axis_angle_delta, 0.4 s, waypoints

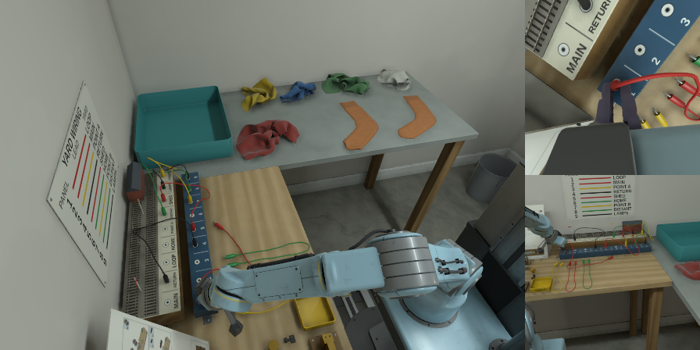R 695 -62 63, 43 -38 -82, -69 -73 -2, 10. Base. Camera 624 348 865, -14 -71 -69, -98 20 0

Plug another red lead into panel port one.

position: 0.0 0.0 -1.2; rotation: 0.37 0.90 -0.22 0.1; gripper: 0.0
base: 0.0 0.0 0.0
